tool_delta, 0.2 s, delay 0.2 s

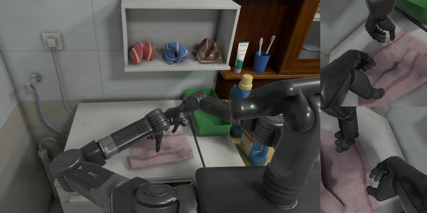R 70 742 865, 0 100 0, -86 0 51, 19, tips 15 30 124, 21 64 125, 4 64 125, -12 65 122, -28 67 109. L 6 709 738, 0 100 -2, 15 -2 -99, 62, tips 15 -7 125, 21 -84 125, 4 -84 125, -12 -83 121, -27 -91 109. Base. Camera 786, 2 58 82, 100 -3 0

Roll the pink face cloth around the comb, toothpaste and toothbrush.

R494494498500500520499t500500500i500500500m500500500r500500500l500500500 L471473498501500503469t500485500i500519500m500519500r500518500l500519501 B500500500
